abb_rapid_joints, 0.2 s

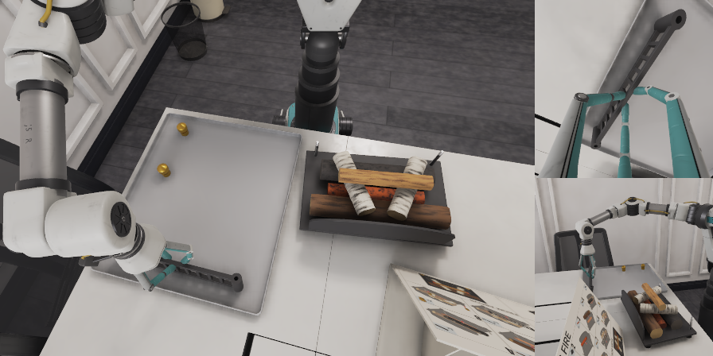R joints 108 41 -124 59 -69 72 22, 694 -326 53, 0 0 -100, -99 16 -1, 19, tips 0 -2 197, 18 14 201, -18 14 201. Torso joints 259. Base. Camera 792 -65 694, -45 -10 -89, -9 99 -7
MoveAbsJ [108.5,40.6,-123.6,59.3,-68.9,72.5,21.8], vmax, fine, tool0;
g_MoveTo 18.8;
Set_thumb [0.0,-2.3,196.9];
Set_index [17.7,13.8,201.0];
Set_middle [-17.8,13.8,200.6];
Set_torso [259.4];
Set_base [0.0,0.0,0.0];

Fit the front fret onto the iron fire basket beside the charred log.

MoveAbsJ [111.1,41.2,-123.3,60.8,-69.0,74.7,22.7], vmax, fine, tool0;
g_MoveTo 23.9;
Set_thumb [0.0,22.7,185.1];
Set_index [13.9,-7.9,196.6];
Set_middle [-13.9,-7.8,196.2];
Set_base [-0.2,0.0,0.0];
